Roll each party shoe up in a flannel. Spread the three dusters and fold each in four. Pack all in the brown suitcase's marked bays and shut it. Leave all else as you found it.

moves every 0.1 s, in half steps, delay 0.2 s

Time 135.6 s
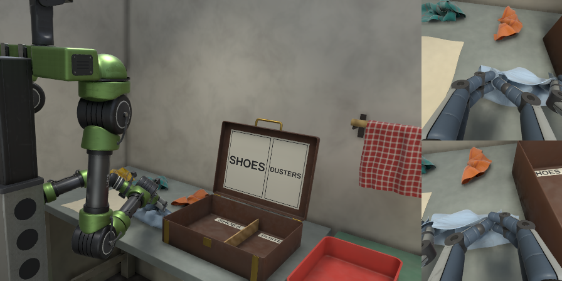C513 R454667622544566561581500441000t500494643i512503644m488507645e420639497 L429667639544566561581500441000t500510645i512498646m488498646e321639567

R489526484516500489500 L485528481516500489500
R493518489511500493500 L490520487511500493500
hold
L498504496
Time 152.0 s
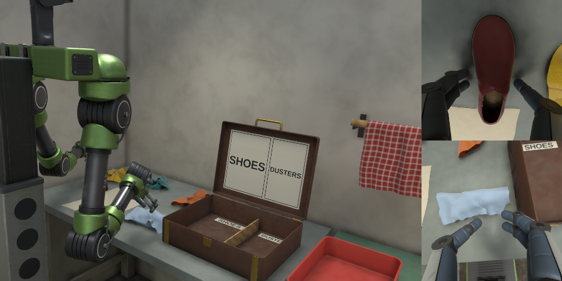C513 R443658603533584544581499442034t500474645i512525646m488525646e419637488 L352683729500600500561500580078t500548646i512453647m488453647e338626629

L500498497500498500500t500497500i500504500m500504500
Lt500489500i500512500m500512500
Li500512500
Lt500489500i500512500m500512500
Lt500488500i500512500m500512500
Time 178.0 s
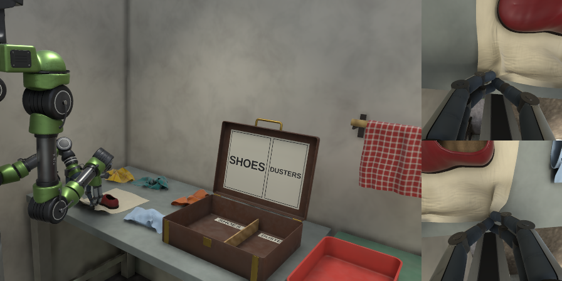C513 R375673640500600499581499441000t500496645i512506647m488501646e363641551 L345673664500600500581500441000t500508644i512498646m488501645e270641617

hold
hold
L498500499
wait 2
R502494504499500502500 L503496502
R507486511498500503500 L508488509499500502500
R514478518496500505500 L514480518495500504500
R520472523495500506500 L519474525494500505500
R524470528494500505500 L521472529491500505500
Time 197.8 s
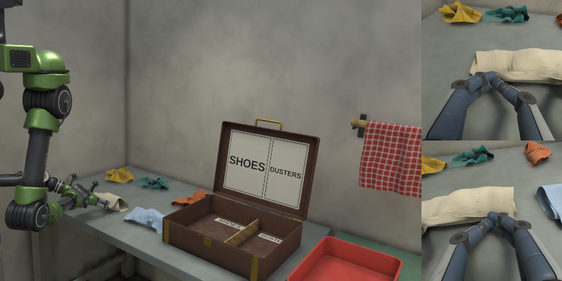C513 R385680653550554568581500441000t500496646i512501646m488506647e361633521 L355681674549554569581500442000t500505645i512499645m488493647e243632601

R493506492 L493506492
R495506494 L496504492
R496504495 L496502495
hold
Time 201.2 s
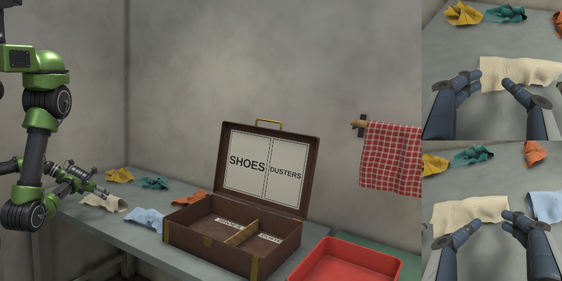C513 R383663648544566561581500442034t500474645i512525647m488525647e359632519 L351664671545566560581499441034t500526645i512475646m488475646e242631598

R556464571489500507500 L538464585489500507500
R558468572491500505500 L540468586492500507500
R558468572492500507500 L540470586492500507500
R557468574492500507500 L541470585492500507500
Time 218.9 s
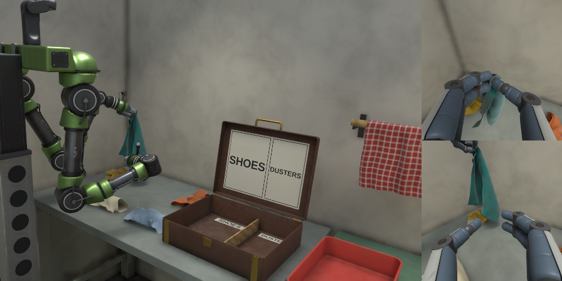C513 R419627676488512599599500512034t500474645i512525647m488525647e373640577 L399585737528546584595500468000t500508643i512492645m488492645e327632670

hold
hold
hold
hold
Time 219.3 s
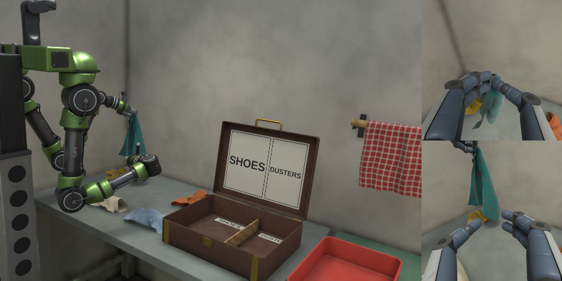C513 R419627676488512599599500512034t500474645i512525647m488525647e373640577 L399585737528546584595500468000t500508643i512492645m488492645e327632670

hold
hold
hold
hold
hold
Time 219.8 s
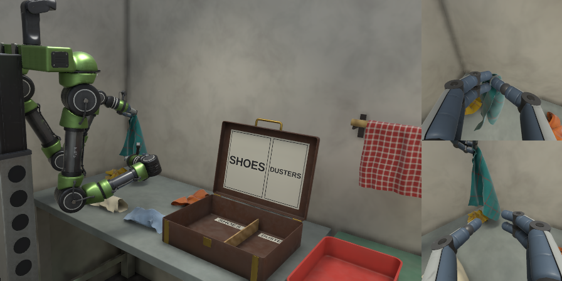C513 R419627676488512599599500512034t500474645i512525647m488525647e373640577 L399585737528546584595500468000t500508643i512492645m488492645e327632670

hold
hold
hold
hold
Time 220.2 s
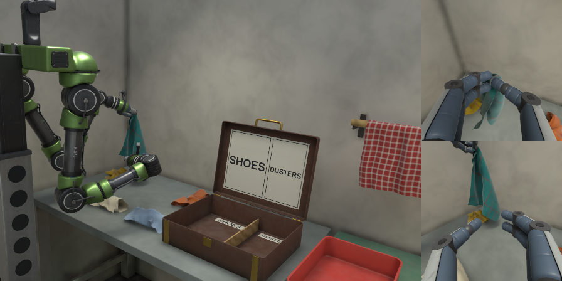C513 R419627676488512599599500512034t500474645i512525647m488525647e373640577 L399585737528546584595500468000t500508643i512492645m488492645e327632670

hold
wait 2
R494500505500502500500t500493500i500508500m500508500 L499500502500496500500
R489502511500504500500t500489500i500511500m500511500 L503498502500492500500
R481504521497508500500 L508498506500484500500
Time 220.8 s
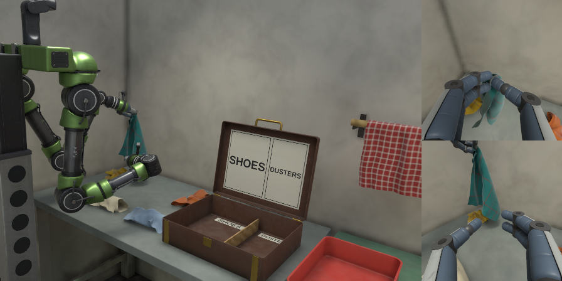C513 R419627676488512599599500512034t500474645i512525647m488525647e373640577 L399585737528546584595500468000t500508643i512492645m488492645e327632670

R475506529497510500500 L509498507500480500500
R473506532497512500500 L511498509500476500500
R472506534497512500500 L513498510500476500500
R472504534497514500500m500501500 L513496510501476498500
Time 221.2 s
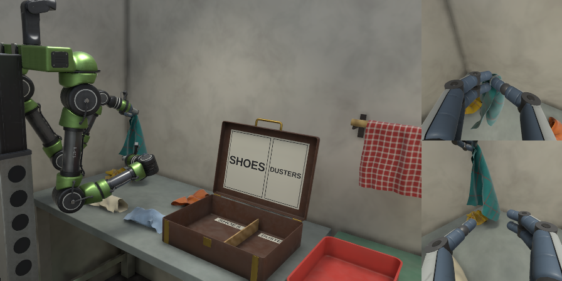C513 R417628679492513599600500508054t500464645i512535647m488535647e372640575 L400585738522546586597500475000t500508643i512492645m488492645e330631670

R470506535497514500500 L513498510501476498500
R470506535497514500500 L513496510501474498500
R470506535497512500500 L513496510500474500500
R472506534497512500500 L511498511502476501500
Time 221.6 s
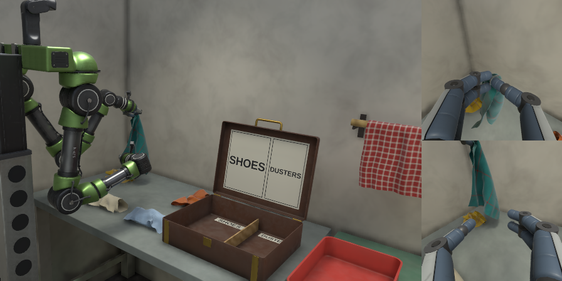C513 R412629685500515599600501500055t500463645i512536647m488536647e370639571 L402585740509546588599500490000t500508643i512492645m488492645e334629669

R472506534497512500500 L511498511502476501500
R472506534497512500500 L511498511500476500500
R470506535497512500500 L513496510501476498500
R470506535497514500500 L513496510501476498500
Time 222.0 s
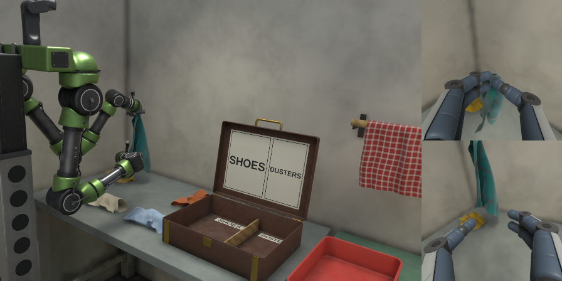C513 R408630692507517598600501492056t500463645i512536647m488536647e371639567 L404585742496546589600500505000t500507643i512492645m488492645e340626669

R470506535497514500500 L513496510500476500500
R472506534497514500500 L511498511500474500500
R472508534496512499500 L511498511500474500500
R470508535496512499500 L511498511500476500500
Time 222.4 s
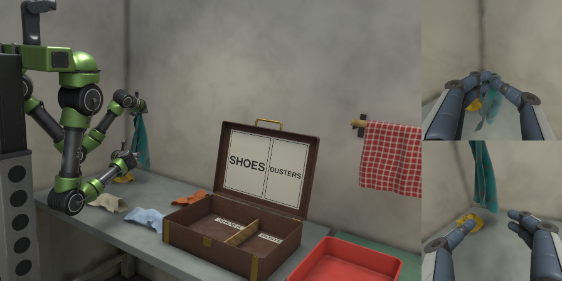C513 R403632698515519597599501484056t500463645i512536647m488536647e374639565 L406584744483546587598500519000t500507643i512492645m488493645e345623670

R472506534497512500500 L511496511500478500500
R475504529497510500500 L510496510501480498500
R480502523498508499500 L507498508501484498500
hold
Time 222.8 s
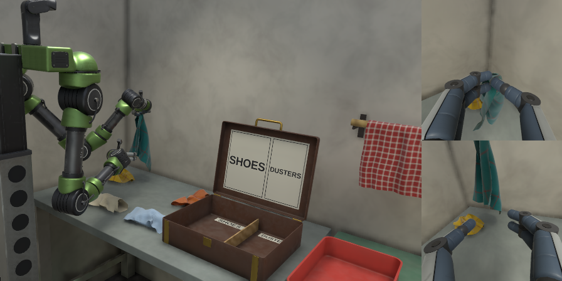C513 R399633704523521595597500477056t500463645i512536647m488536647e378639566 L408584747470546584594500534000t500507643i512492645m488493645e351618671

R492500504500502500500 L500498500500496500500
hold
hold
hold
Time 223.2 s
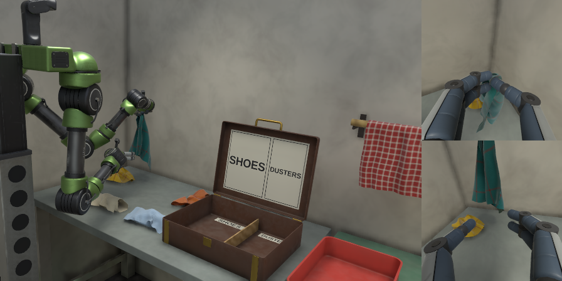C513 R397634707526522594596500473056t500463645i512536647m488536647e380639568 L409584748464545581591500541000t500507643i512492645m488493645e353616671

hold
hold
hold
hold
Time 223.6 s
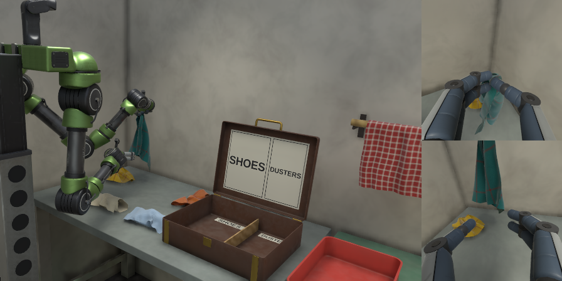C513 R397634707526522594596500473056t500463645i512536647m488536647e379639567 L410584748464545581591500541000t500507643i512492645m488493645e353616671

hold
hold
hold
hold
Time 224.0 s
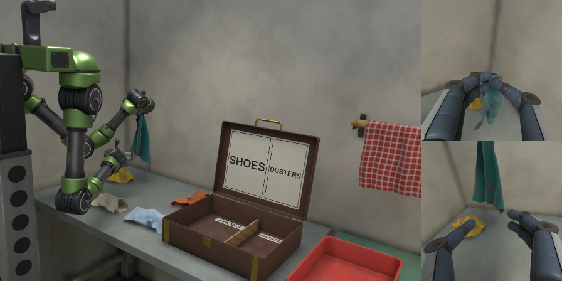C513 R397634707526522594596500473056t500463645i512536647m488536647e379639567 L410584748464545581591500541000t500507643i512492645m488493645e353616671

hold
hold
hold
hold
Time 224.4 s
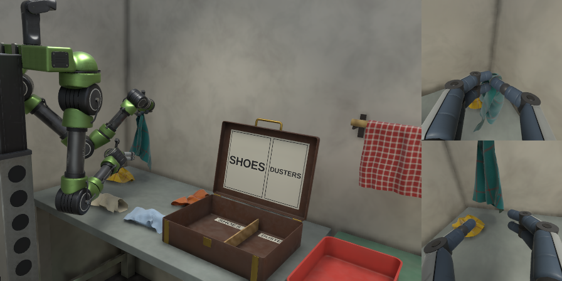C513 R397634707526522594596500473056t500463645i512536647m488536647e379639567 L410584748464545581591500541000t500507643i512492645m488493645e353616671

hold
hold
hold
hold
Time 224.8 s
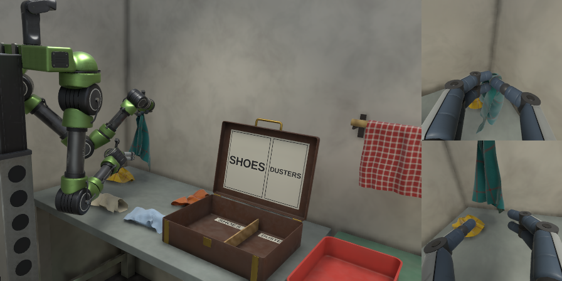C513 R397634707526522594596500473056t500463645i512536647m488536647e379639567 L410584748464545581591500541000t500507643i512492645m488493645e353616671

hold
hold
hold
hold
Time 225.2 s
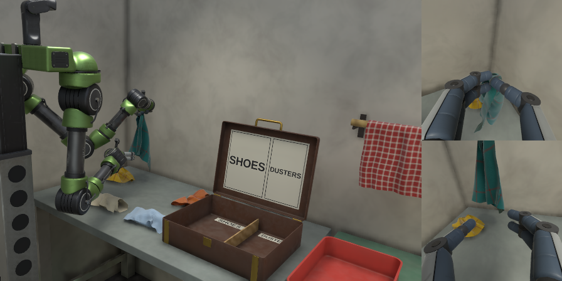C513 R397634707526522594596500473056t500463645i512536647m488536647e379639567 L410584748464545581591500541000t500507643i512492645m488493645e353616671

hold
hold
hold
hold
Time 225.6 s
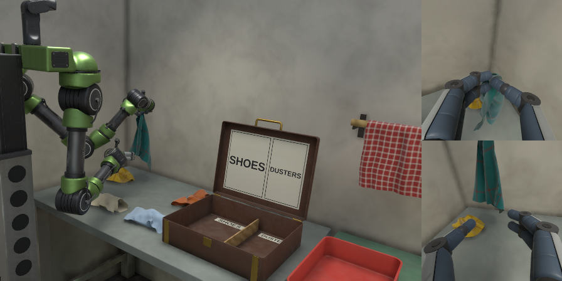C513 R397634707526522594596500473056t500463645i512536647m488536647e379639567 L410584748464545581591500541000t500507643i512492645m488493645e353616671

R501500508t500505500i500495500m500495500
R505500516500502500500
R510500530i500495500m500495500
R513502538500504500500m500498500
R514504544500504500500t500506499i500495499m500495499
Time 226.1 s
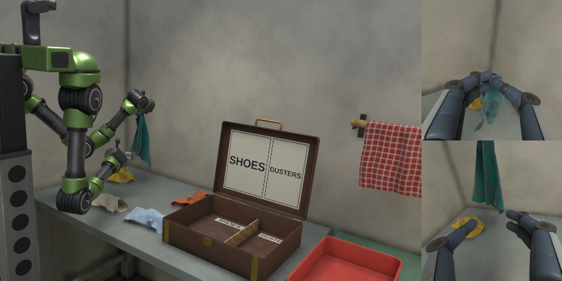C513 R397634709527522594596500473048t500467645i512532647m488532647e380640569 L409584748464545581591500541000t500507643i512492645m488493645e353616671

R516504545500506500500t500502500i500498500m500498500
R514502544i500500499m500499500
R516502545501504498500t500498501i500501500
R516502545i500501500m500501500
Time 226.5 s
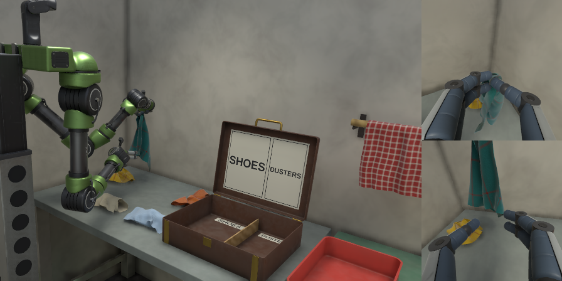C513 R400635716529522593595500470041t500470645i512529647m488529646e381641576 L410584748464546581591500541000t500507643i512492645m488493645e353616671

R516504545500502500500
R514506544
R513506545500502500500
R513506545
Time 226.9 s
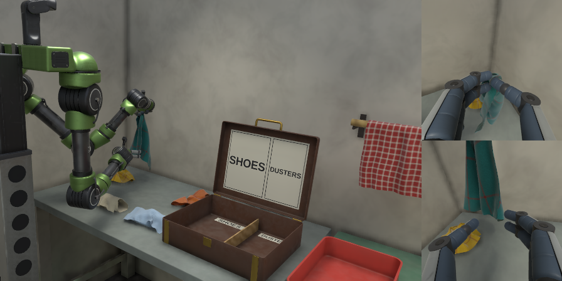C513 R404635724531521593595500469044t500469646i512530646m488530647e383641584 L409584748464545581591500541000t500507643i512492645m488493645e353616671

R514504544
R512502537
R508502529
R505502516
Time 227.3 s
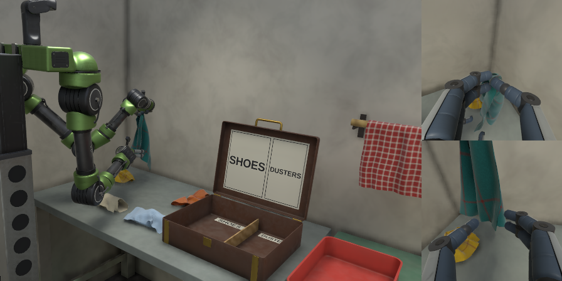C513 R406637732531521593595500468044t500469646i512530646m488530647e385641591 L409584748464545581591500541000t500507643i512492645m488493645e353616671

hold
hold
hold
hold
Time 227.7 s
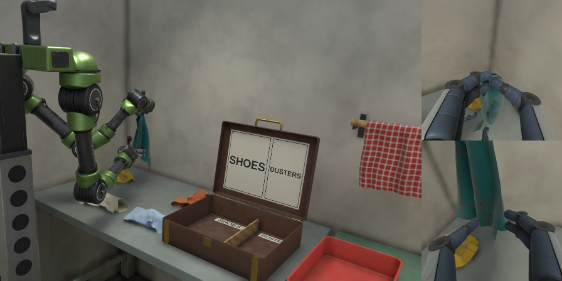C513 R407637735531521593595500468044t500469646i512530646m488530647e386640595 L409584748464545581591500541000t500507643i512492645m488493645e353616671

hold
R497498498
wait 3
Rt500505500i500496500m500496500
Rt500506500i500495500m500495500
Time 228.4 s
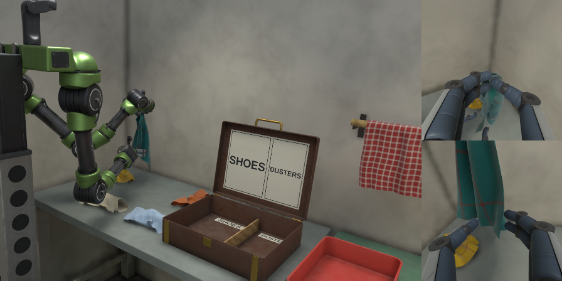C513 R407637735531521593595500468044t500469646i512530646m488530647e386640595 L409584748464545581591500541000t500507643i512492645m488493645e353616671

Rm500495500
Rt500506500i500495500m500495500
Rt500506500i500495500m500495500
Rt500506500i500495500m500495500
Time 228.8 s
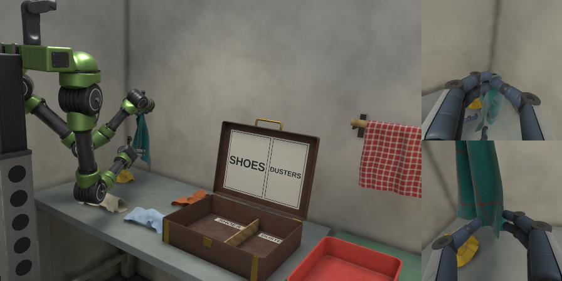C513 R407637735531521593595500468034t500474646i512525646m488525647e386640595 L409584748464545581591500541000t500507643i512492645m488493645e353616671

Rt500506500i500495500m500495500
Rt500506500i500495500m500495500
Rt500506500i500495500m500495500
Rt500506500i500495500m500495500
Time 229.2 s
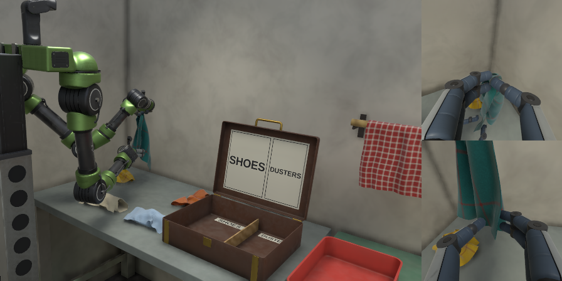C513 R407637735531521593595500468022t500481646i512520646m488520647e386640595 L409584748464545581591500541000t500507643i512492645m488493645e353616671

Rt500506500i500495500m500495500
Rt500506500i500495500m500495500
Rt500506500i500495500m500495500
Rt500506500i500495500m500495500
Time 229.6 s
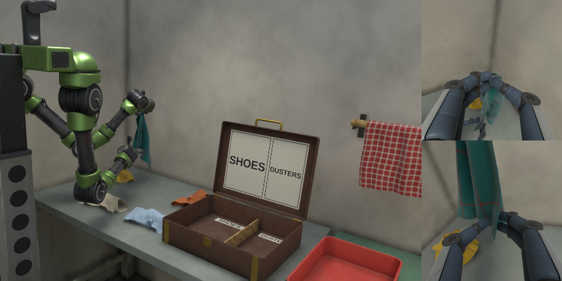C513 R407637735531521593595500468009t500488646i512514647m488514647e386640595 L409584748464545581591500541000t500507643i512492645m488493645e353616671

Rt500506500i500495500m500495500
Rt500506500i500495500m500495500
Ri500495500m500495500
Rt500504499i500494499m500494499
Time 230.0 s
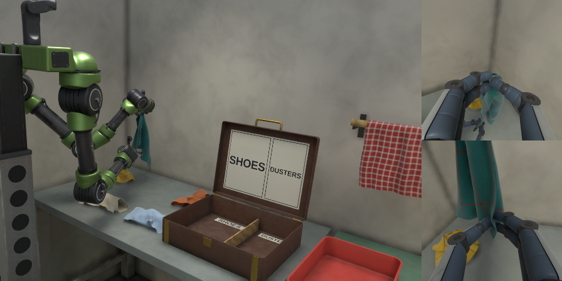C513 R407637735531521593595500468000t500495646i512509647m488509647e386640595 L409584748464545581591500541000t500507643i512492645m488493645e353616671

Rt500503499i500493499m500493499
Ri500492499m500492499
hold
Rt500509496i500494497m500494497
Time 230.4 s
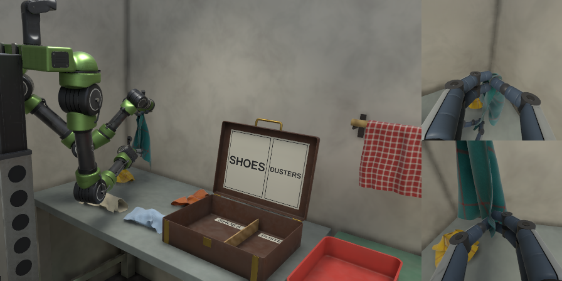C513 R407637735531521593595500468000t500494647i512508648m488507648e386640595 L409584748464545581591500541000t500507643i512492645m488493645e353616671

Rt500515493i500490495m500490495
Rt500519490i500487493m500487493
hold
hold
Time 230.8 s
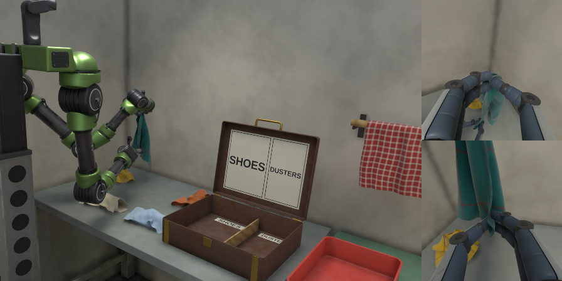C513 R407637735531521593595500468000t500494647i512506648m488506648e386640595 L409584748464545581591500541000t500507643i512492645m488493645e353616671

hold
hold
hold
hold
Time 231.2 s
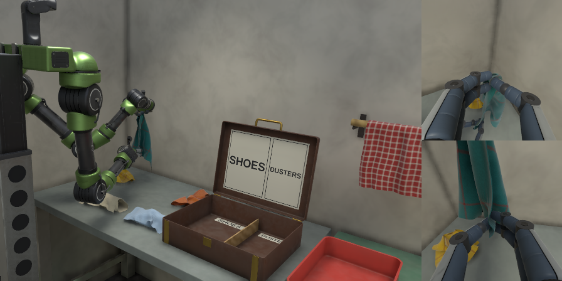C513 R407637735531521593595500468000t500495647i512506648m488505647e386640595 L409584748464545581591500541000t500507643i512492645m488493645e353616671

hold
hold
hold
hold
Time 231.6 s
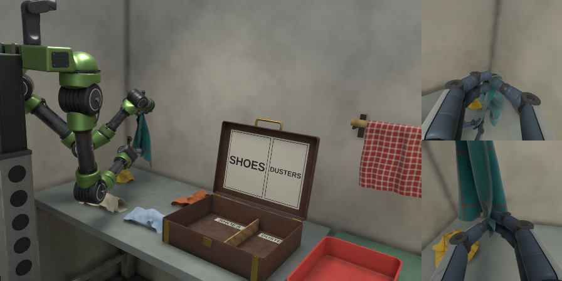C513 R407637735531521593595500468000t500495647i512506648m488505647e386640595 L409584748464545581591500541000t500507643i512492645m488493645e353616671

hold
hold
hold
hold
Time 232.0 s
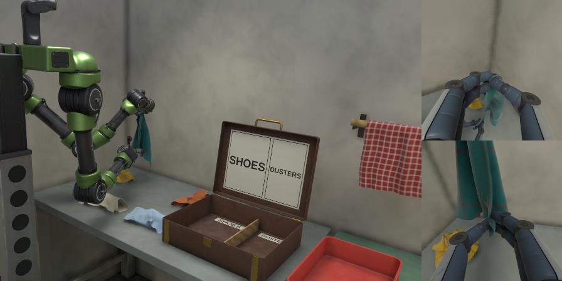C513 R407637735531521593595500468000t500495647i512506648m488505647e386640595 L409584748464545581591500541000t500507643i512492645m488493645e353616671

hold
hold
hold
R498498499498500499500
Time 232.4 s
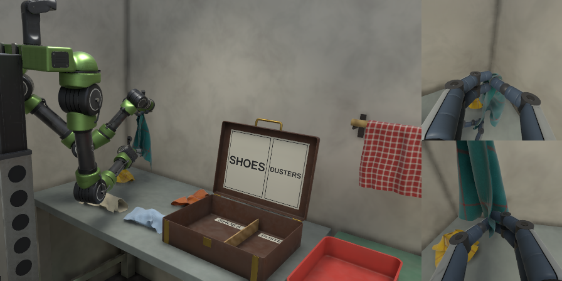C513 R407637735531521593595500468000t500495647i512506648m488505647e386640595 L409584748464545581591500541000t500507643i512492645m488493645e353616671

R508500493496498495500 L498502499499504502500
R519500489494496488500 L498506499497508500500
R528500484493496482500 L499510502494512501500
R535498481492494478500 L499512502494514501500
R539496479490494477500 L500512503493516499500
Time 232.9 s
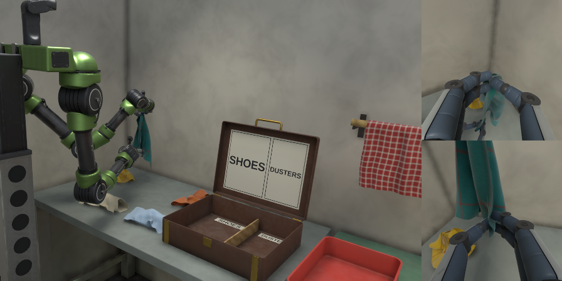C513 R409637734531522592595496469000t500495647i512506648m488505647e386640595 L410585748466546582592501538000t500507643i512492645m488493645e353616671

R542494479488494476500 L502514501493518499500
R544494479488494473500 L502514501492520501500
R544492479488492473500 L500514503492522501500
R547488478488492470500 L500516503492522501500
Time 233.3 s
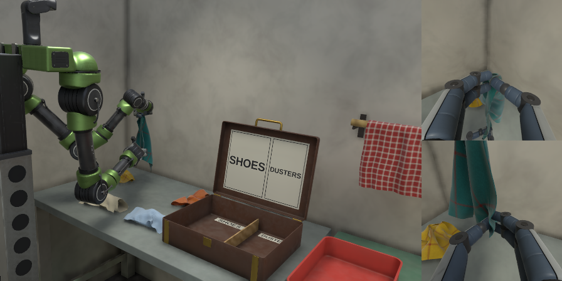C513 R416637731531523592594481473000t500495647i512506648m488505647e387640595 L410587748474550583596502529000t500507643i512492645m488493645e351618672

R549486479486492469500 L500516503490524500500
R549484479486492466500 L500518503490524500500
R550482481486492466500 L502518504490524500500
R550480481486492466500 L502520504490526500500
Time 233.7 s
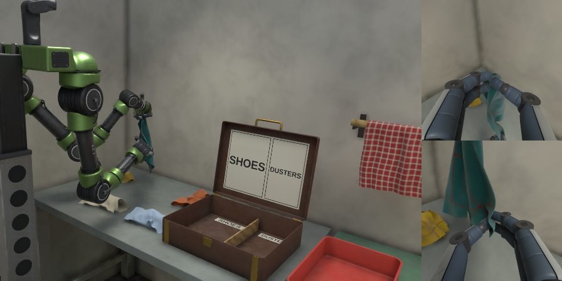C513 R425635727530525592591462480000t500495647i512506648m488505647e389640597 L411591749485554583599504515000t500507643i512492645m488493645e347620673

R549478482484492465500 L502518504489526501500
R548476484484490465500 L502518504489526501500
R548474484484490465500 L502520504489526501500
R547472485484490465500 L502520504490526500500
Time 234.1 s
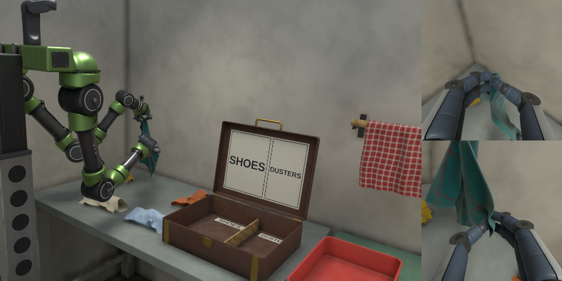C513 R434632724531526591581443489000t500495647i512506647m488505647e392639600 L412594750497559581600505500000t500507643i512492645m488493645e344622675

R545472487484492465500 L502520504490528500500
R543468490485492463500 L502520504490528500500
R540468491485492463500 L502520504489526501500
R539466492485492463500 L502518504489526501500
